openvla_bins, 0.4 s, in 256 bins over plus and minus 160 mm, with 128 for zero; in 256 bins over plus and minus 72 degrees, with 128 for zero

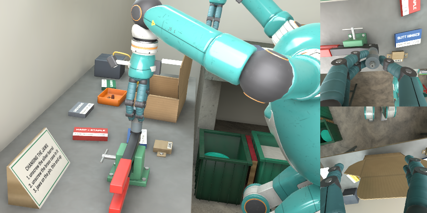R 178 -252 1280, -10 93 35, -23 32 -92, 126, tips 0 -75 146, 12 74 147, -12 74 147. L -52 15 907, -11 93 35, 22 -32 92, 17, tips 0 17 145, 12 -17 147, -12 -16 147. Base. Camera 480, 10 -93 -35

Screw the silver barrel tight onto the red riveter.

128 128 128 128 128 128 255 128 128 128 128 128 128 128 128 128 128 129 128 119 207 158 4 128 128 128 128 128 128 128 128 128 128 128 128
